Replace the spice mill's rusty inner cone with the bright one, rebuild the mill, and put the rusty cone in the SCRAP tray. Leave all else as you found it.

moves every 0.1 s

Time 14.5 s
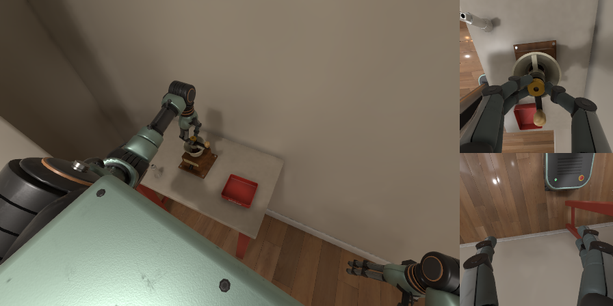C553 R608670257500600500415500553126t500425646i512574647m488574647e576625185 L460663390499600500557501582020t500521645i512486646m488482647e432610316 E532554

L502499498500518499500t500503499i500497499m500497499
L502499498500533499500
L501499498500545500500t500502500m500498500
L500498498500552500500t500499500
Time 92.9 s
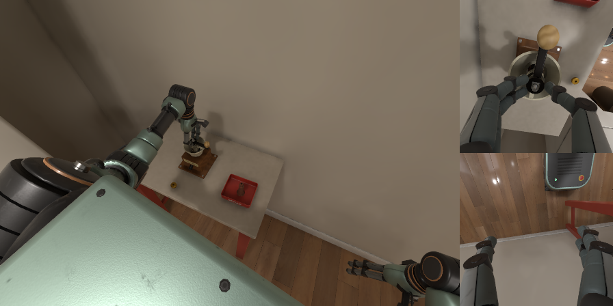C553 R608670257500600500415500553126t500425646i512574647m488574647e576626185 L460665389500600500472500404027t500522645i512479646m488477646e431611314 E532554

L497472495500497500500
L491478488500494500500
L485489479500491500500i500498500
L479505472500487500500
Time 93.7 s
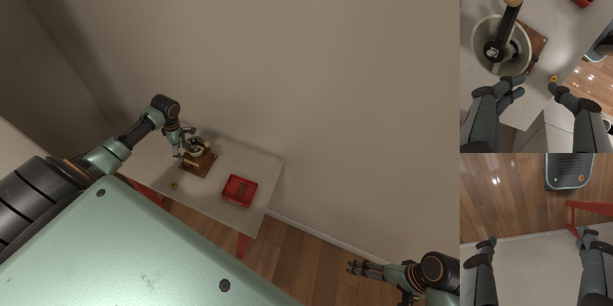C553 R608670257500600500415500553126t500425646i512574647m488574647e576626186 L449665374500600500501500400036t500527645i512474646m488474646e408606303 E532554

L482530476500482500500
L484530478500483500500
L484531479500483500500
L484535478500482500500
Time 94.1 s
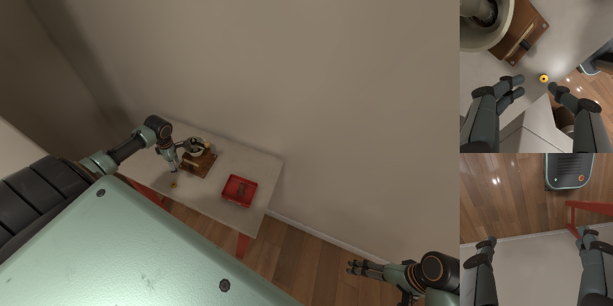C553 R608670257500600500415500553126t500425646i512574647m488574647e576626186 L441678364500600500527500404036t500527645i512474646m488474646e401605295 E532554

L485537479500483500500
L489536484500485500500
L492534489500487500500
L496525494500492500500
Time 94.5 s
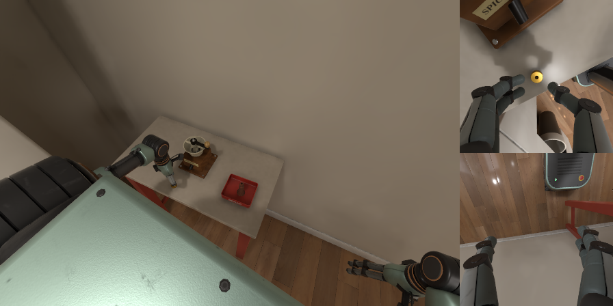C553 R608670257500600500415500553126t500425646i512574647m488574647e576626186 L435696356500600500552500415036t500527645i512474646m488474646e403610289 E532554

L499515497500496500500
L500507499501498500500
hold
hold
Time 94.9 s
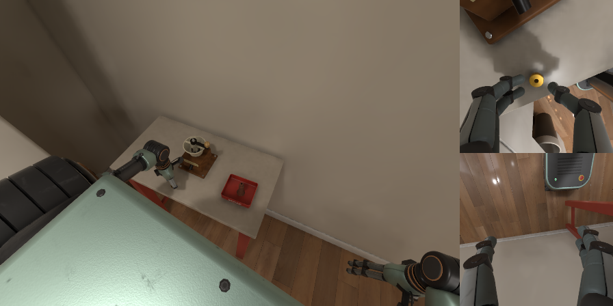C553 R608670257500600500415500553126t500425646i512574647m488574647e576626186 L434701356500600500555500417036t500527645i512474646m488474646e405612288 E532554

hold
L500502499t500498500i500501500m500502500
L500506498t500491498i500506499m500507499
L500510498t500496499i500502500m500503500
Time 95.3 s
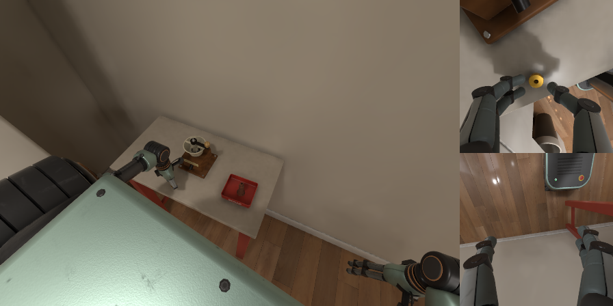C553 R608670257500600500415500553126t500425646i512574647m488574647e576626186 L435702356500600500555500417032t500525645i512475646m488476646e406613288 E532554

L499513499t500490497i500508498m500508498
L500512499500500500500t500504501i500499501m500498501
L500508499i500498501m500497501
L499503499t500507502
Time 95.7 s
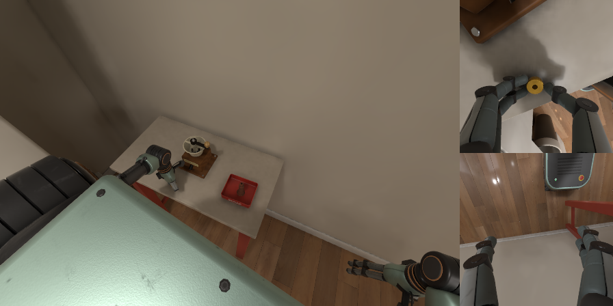C553 R608670257500600500415500553126t500425646i512574647m488574647e576626186 L434707355500600500555500417025t500521644i512478646m488479646e409615288 E532554

Lt500503501
hold
hold
Lt500495500i500505500m500505500
hold
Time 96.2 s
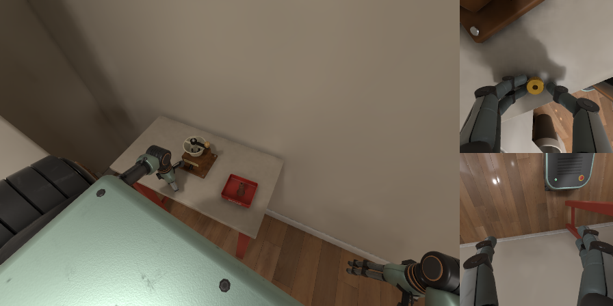C553 R608670257500600500415500553126t500425646i512574647m488574647e576626186 L434708355500600500555500417028t500524646i512478647m488478647e410615287 E532554

Lt500495500i500505500m500505500
Lt500495500i500505500m500505500
Lt500495500i500505500m500505500
Lt500499500i500500499m500505500
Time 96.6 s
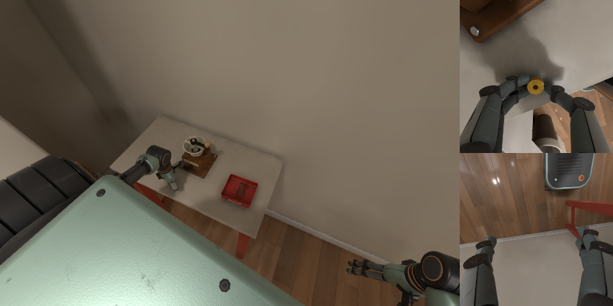C553 R608670257500600500415500553126t500425646i512574647m488574647e576626186 L434707355500600500555500417021t500520646i512482647m488482647e409615288 E532554

Lt500497499i500502499m500502499
Lt500492497i500506498m500505498
Lt500487495i500510497m500508497
hold
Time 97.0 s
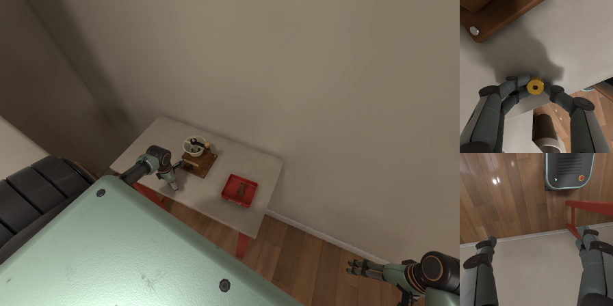C553 R608670257500600500415500553126t500425646i512574647m488574647e576626186 L434708355500600500555500417019t500518645i512482646m488483647e410615287 E532554

L500496499m500508497
L500491499m500509497
L501482501500496500500i500510497
L502471502500490500500
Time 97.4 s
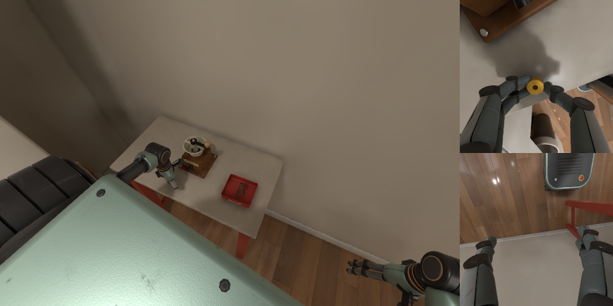C553 R608670257500600500415500553126t500425646i512574647m488574647e576626186 L435702356500600500559500419018t500518645i512482646m488483647e407614288 E532554

L504464505500486500500
L507463508500484500500t500487495m500510496
L509466511500483500500
L511468513500482500500
